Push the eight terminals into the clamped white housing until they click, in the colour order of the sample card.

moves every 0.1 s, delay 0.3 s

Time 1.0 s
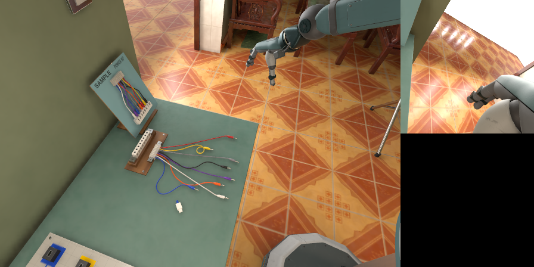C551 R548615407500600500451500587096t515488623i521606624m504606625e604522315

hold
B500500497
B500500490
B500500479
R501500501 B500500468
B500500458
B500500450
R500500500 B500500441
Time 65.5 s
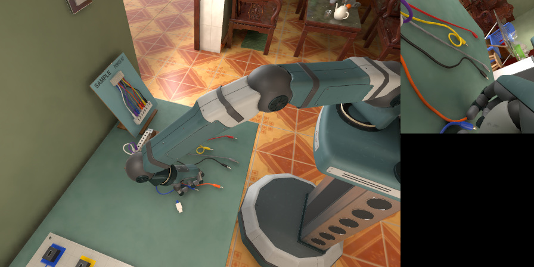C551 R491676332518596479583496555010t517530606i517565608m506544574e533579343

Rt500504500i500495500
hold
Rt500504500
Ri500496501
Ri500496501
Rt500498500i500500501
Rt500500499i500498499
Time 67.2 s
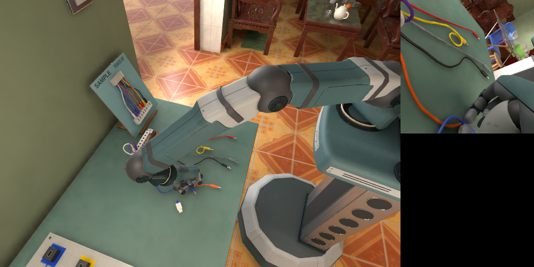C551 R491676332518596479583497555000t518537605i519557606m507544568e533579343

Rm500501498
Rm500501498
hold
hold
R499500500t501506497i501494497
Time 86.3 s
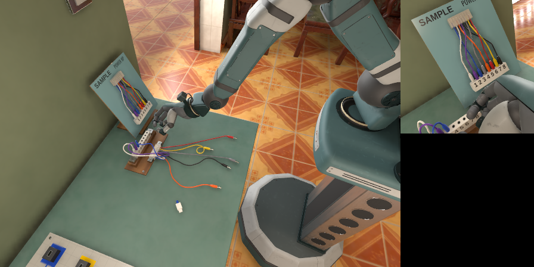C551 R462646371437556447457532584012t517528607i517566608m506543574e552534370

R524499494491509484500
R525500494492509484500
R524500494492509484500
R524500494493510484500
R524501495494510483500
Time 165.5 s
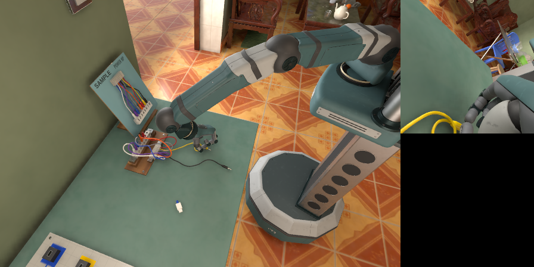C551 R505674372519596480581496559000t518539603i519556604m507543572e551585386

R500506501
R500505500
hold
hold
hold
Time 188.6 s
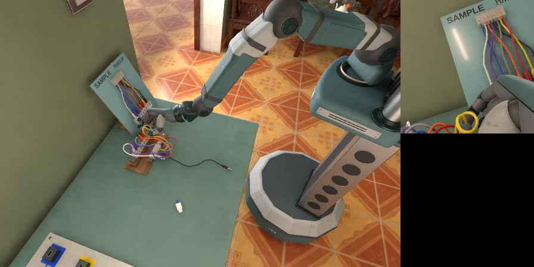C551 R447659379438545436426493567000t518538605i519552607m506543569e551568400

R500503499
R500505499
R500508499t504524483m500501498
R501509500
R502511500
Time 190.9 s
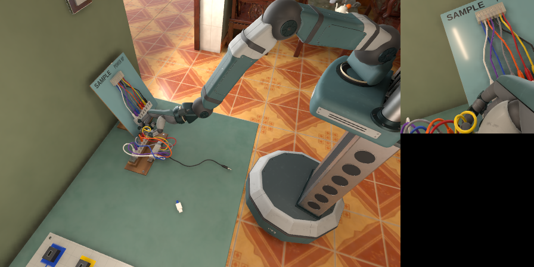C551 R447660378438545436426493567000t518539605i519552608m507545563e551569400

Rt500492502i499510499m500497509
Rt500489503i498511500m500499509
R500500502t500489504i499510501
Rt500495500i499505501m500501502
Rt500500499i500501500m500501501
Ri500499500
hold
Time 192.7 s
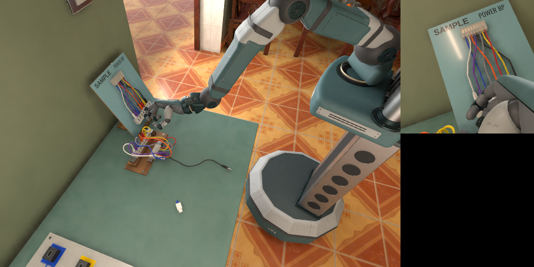C551 R454654386437547438429497570009t518530607i518565608m507544574e554560403

R518494490491504483500
R519495490491505483500
R520496489491506483500
R521497487492506482500
R522497486492507482500
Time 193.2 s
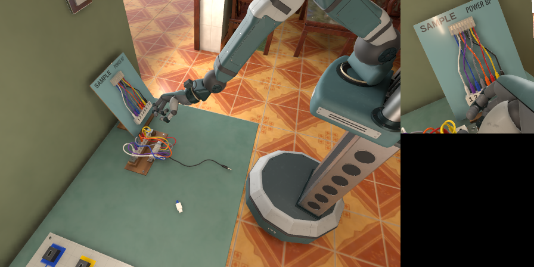C551 R462647384446553435436524573009t518530607i518565608m507544574e562545403

R522498487493507483500
R522498487494508483500
R521498487495508483500
R521499487496508482500
R521500487497509482500
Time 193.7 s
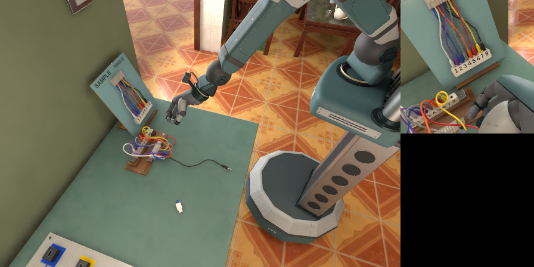C551 R473646378454558433455550574009t518530607i518565608m507544574e569536400

R522501487497509482500
R522502487498510482500
R522503486500509482500
R522505486501509482500
R522506486502510483500
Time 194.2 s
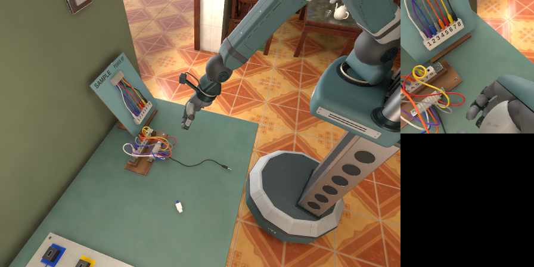C551 R485646371463566435488566574009t518530607i518565608m507544574e573533397

R522506487503510483500
R523507487504510483500
R522509487505510483500
R521510487506510484500
R521510487507510484500
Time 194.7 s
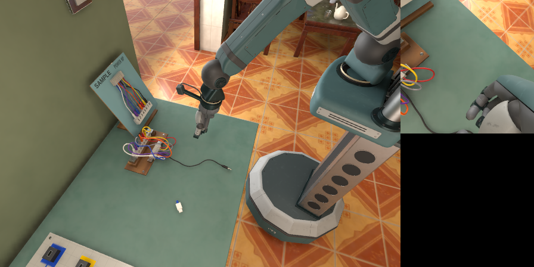C551 R496649365473576441519565574009t518530607i518565608m507544574e573534392

R520510488508509485500
R520511488510509485500
R519512489511509486500
R517512490511509486500
R515513492512509488500
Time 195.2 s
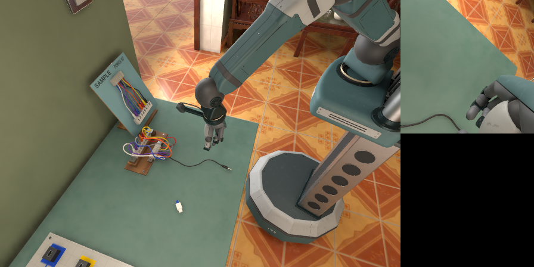C551 R508655358488589455551544574009t518530607i518565608m507544574e569541385

R514514492512508489500
R512514493511507490500
R509514494510505492500
R507513496508505494500
R507511497507504495500
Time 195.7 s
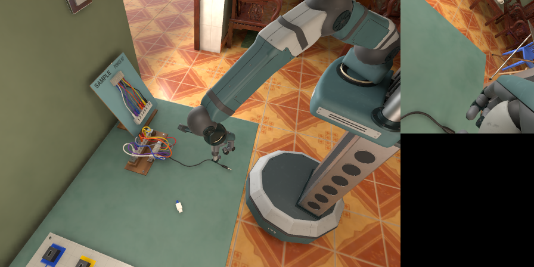C551 R517662353504597475570515570009t518530607i518565608m507544574e564554377

R505508498506503496500
R504506498505502496500
R502504499
hold
hold
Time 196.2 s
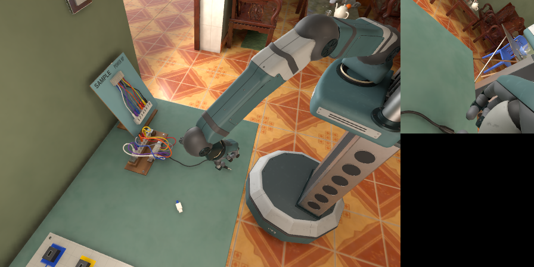C551 R521668352513598488575498566009t518530607i518565608m507544574e561566372

hold
hold
hold
R499499501
hold
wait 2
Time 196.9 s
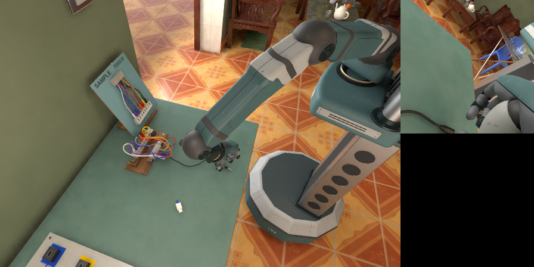C551 R521668351514598489576496565009t518530607i518565608m507544574e560568371

R500507501
R499514501
R498517502500501500500
R498515501
R499512501
R499509501
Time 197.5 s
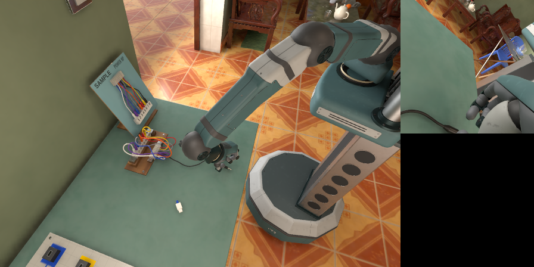C551 R521671352514598489576496565009t518530607i518565608m507544574e560571371

hold
hold
hold
Rt500504500i500495500
hold
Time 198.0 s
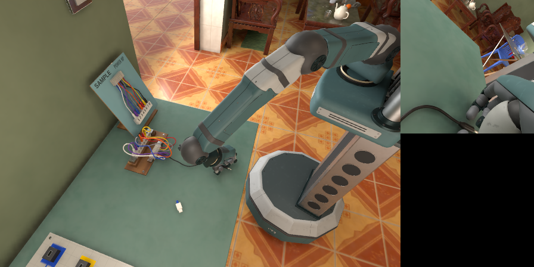C551 R520676352514598489576497564009t517530606i518564607m507544574e559575371

hold
Rt500502500i500496500
Ri500496501
Rt500498501i500496501
R500501500t500497501i500496501
Rt500497500i500496500
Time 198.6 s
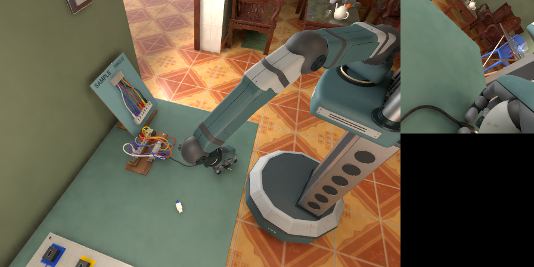C551 R520676352514598489576497564003t517534606i518559607m507544574e559575371

R500502499i500495500
Rt501502500i500499500
Rt501505499i500499499m500500498
Rt501507498i501498498m500500497
Ri501497498m500500497
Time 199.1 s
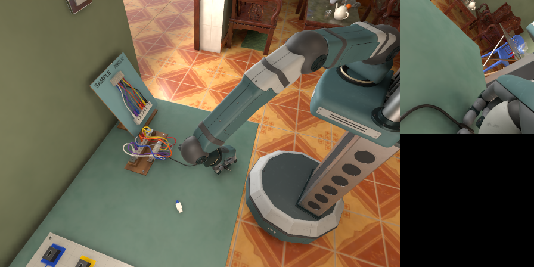C551 R520676352514598489576496564002t517532606i519553607m507544574e559575371

Rt500505498i501495498m500500497
R500501501m500500497
Rm500500497
hold
Rm500500497
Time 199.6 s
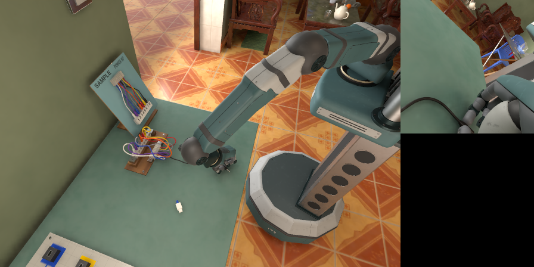C551 R520676352514598489576496565000t518535606i520553607m507544571e559575371

hold
Rm500500497
hold
Rm500500497
hold
R499500501t500507497i501492496m500501499
R498498501t500509496i501491495
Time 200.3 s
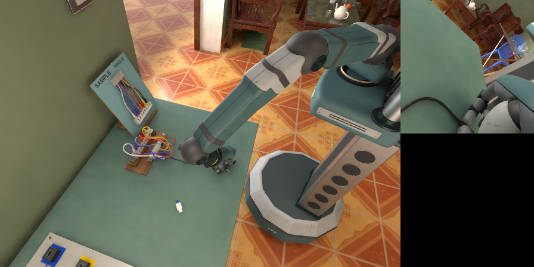C551 R520676352514598489576496565000t518535606i519553607m507544564e559575371

R498494501i502490494m500501500
R497491501499500501500t500508497i501492495
R496488501t501505499i498495497m500500499
R495486502499500501500t501504499
R494484503498500502500
R493482506496500504500
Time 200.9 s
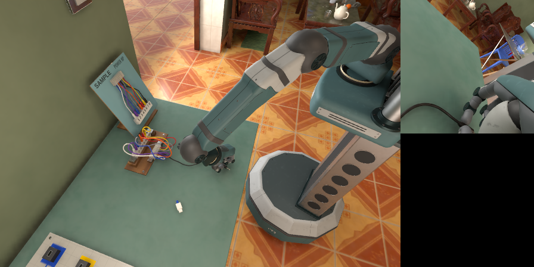C551 R519674352514598488576497564000t517536606i522553608m507545563e559574371

R493482509495500505500
R493483512494499506500
R494485513493499507500
R495485515493499508500
R496486516493498509500
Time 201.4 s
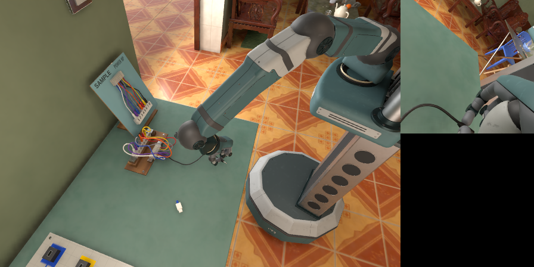C551 R516666355508598483576505564000t518535606i520553608m507545562e560565375

R496487516492498510500
R496488517492497511500
R496488519492497512500
R496489520492497513500
R496489520493497514500
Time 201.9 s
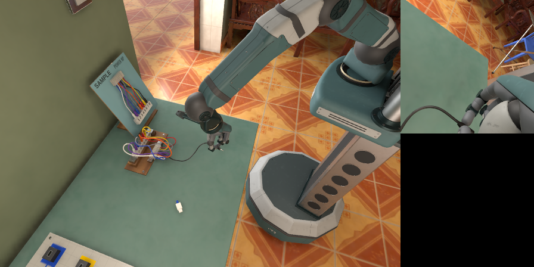C551 R513659361496596472573522565000t518535606i520553608m507545562e564549383

R495490521493496515500
R494491522493495517500
R492492522494495518500
R490492521495495518500i500494496
R489493521496495519500
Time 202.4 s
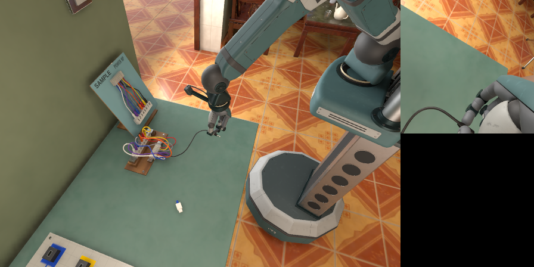C551 R510653372474587457559549564000t518535606i520553608m507545562e573534392

R488494521497494519500t501504499
R487495522499494520500t500505498
R487495522500495520500t500504498i501495496
R487496521501495520500t500505498i501494496
R486496521502495520500t501506497i502493495
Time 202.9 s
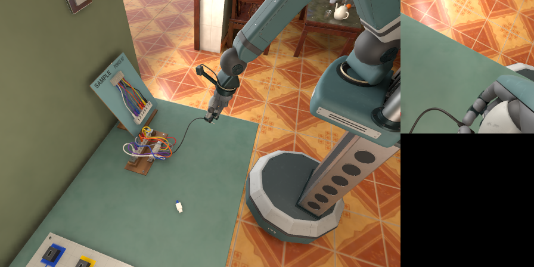C551 R504649383453571448533569564000t518535606i519553608m507545562e580526400

R485497520503495520500t500505498i501494496
R485497519504496520500t500504498
R484498517505496519500t500505498i500493495
R483499514505496519500t501506498i502492495
R483500512506495519500t501507497i502492494
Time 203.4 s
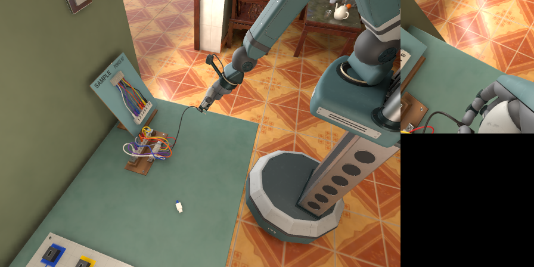C551 R496646393436552444500574568000t518535606i520553608m507545562e581525405

R482501510507495519500t501508496i502491493
R481502507507495519500t501510496i500490493
R481503504507496519500
R480503501508495519500
R479504499508495518500
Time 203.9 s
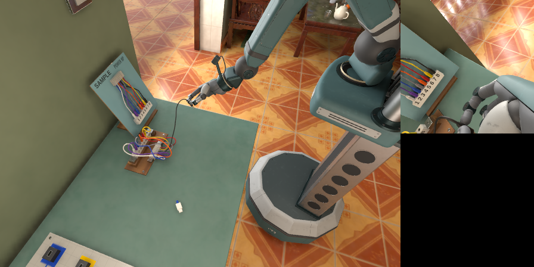C551 R487645399427535442471561574000t518535606i522552608m507545562e573531408

R478505497508496518500
R476506495508496518500
R473507492509496518500
R469508489509496518500
R466510486508496516500
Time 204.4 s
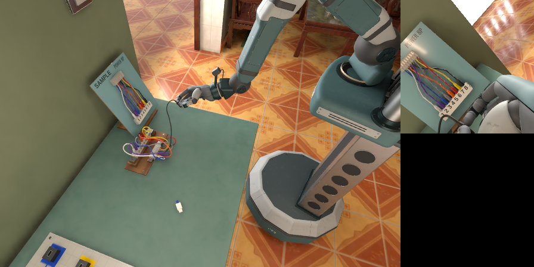C551 R476646399423520440449537578000t518536607i519553608m507545562e562545409

R464514484506497513500
R465515481504497509500
R470514480503497506500
R476510481502497504500
R481507482501497503500
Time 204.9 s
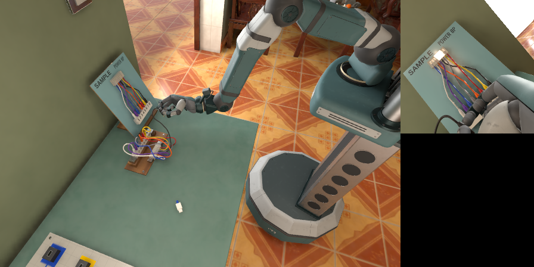C551 R460650393423507436437508577000t518536607i519553608m507545562e552566406

R486505484
R490504487500498501500
R494502491t500508496i501493496
Rt500505497i501495497
hold
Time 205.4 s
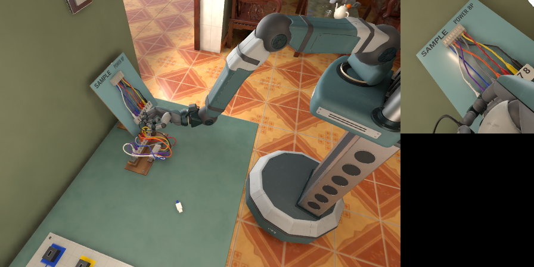C551 R448655383426504433432500574000t518536607i519553608m507545562e549579402

R500500500
hold
hold
hold
hold
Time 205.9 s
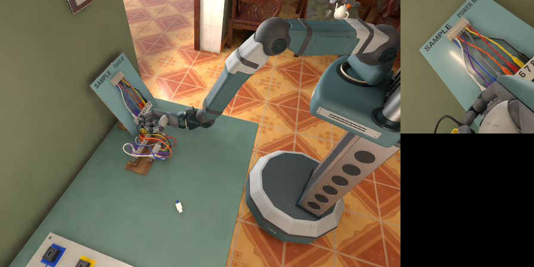C551 R446656381427503432432500573000t518536606i519553608m507545562e548581401

hold
R500502502495500499500
R500504505490501499500
R500506505492501499500
R500505503
R501502501
R503501500
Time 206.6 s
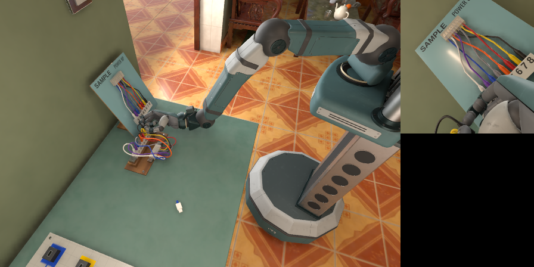C551 R446657382427499432432506573000t518536606i519553608m507545562e548582401

R503501500
R503501500
R502502501505500501500
R501503501510500501500
R501503501508500501500t500506497i501494496
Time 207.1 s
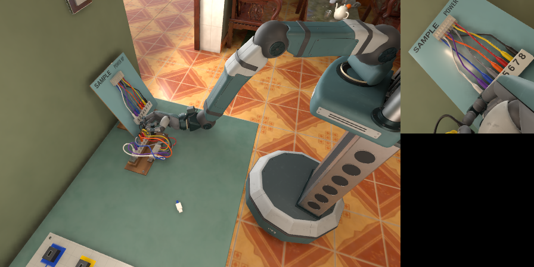C551 R447658382427498432432508573000t518535606i519553609m507545562e548583401

Rt500507497i502493496
Rt500508496i502492495
Rt500509496i502491495
Rt500511495i501491494
Ri499491494
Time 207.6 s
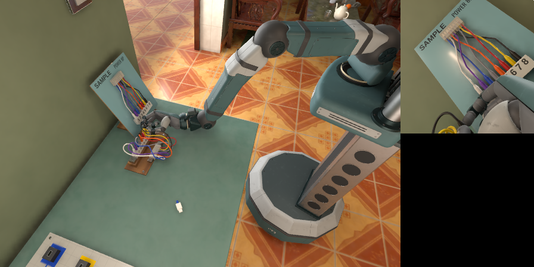C551 R447659383427503432432500573000t519535606i519553609m507545562e548583401

Rt500512494i499490493
R500501500501500499500
R500502500505500495500
R501503500510500491500
R501503501512499489500
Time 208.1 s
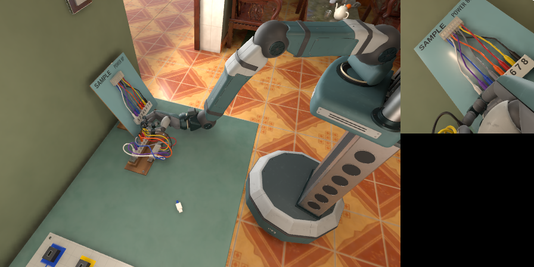C551 R447659383427503432432500573000t519535607i519553609m507545562e548583401

R501504500513498489500
R501503500513498489500
R502504501513498488500
R502504501508498491500
R502504501504499496500
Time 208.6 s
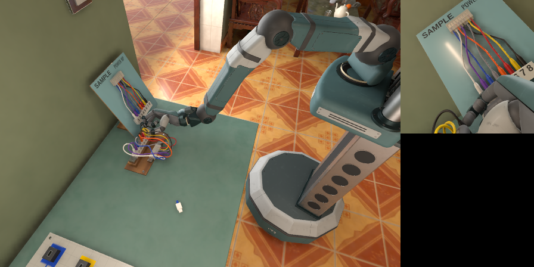C551 R447660383429520433431498573000t519535607i519553609m507545562e549576402

hold
hold
hold
hold
R501502500t499508496i502493495
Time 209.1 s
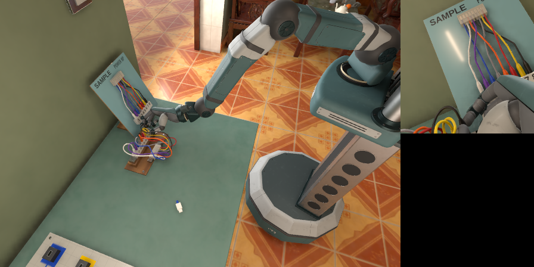C551 R448661383434539435429497570000t520536607i519553609m507545562e551570402

R500500500t500502499i501498499
R499499500t500498500i500501500
R499498500t500496500i499504500
R499496499504499499500t500494501i499508500m500500501
R500494498508497499500t499495501i499508499m500499505
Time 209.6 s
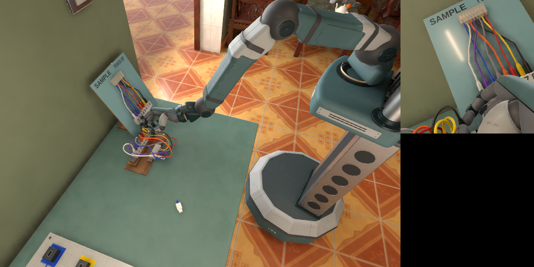C551 R448661383434539435429497570000t520535607i520553609m507545562e551570402

R501494498507498499500t498499499i499504499m500499506
R501496498t498503499m500500506
Rm499500506
R500499500500500500500m499500505
Rm500500502
